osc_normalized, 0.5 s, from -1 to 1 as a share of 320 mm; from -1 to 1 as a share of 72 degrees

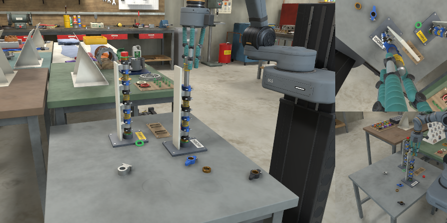R 442 -156 340, 4 -2 -100, 99 -16 4, 31. Base. Camera 1031 709 529, -47 -82 -34, -87 49 1

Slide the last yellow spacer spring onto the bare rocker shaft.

[-0.002, 0.002, -0.153, -0.040, -0.230, 0.001, 0.62, 0.000, 0.000, 0.000]
